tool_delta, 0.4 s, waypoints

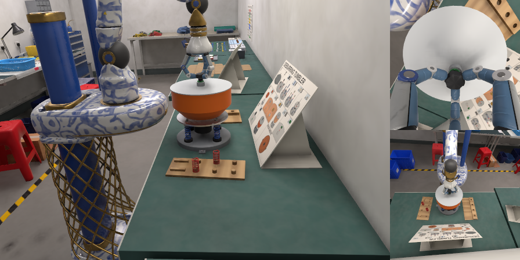R 7 257 1054, 0 100 0, 99 0 12, 30, tips 0 -24 132, 20 12 131, -18 11 131. Base. Camera 506, -2 40 91, 100 6 0

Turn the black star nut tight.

R502500500500500610485t500509495i488493493m512493493 B500500500
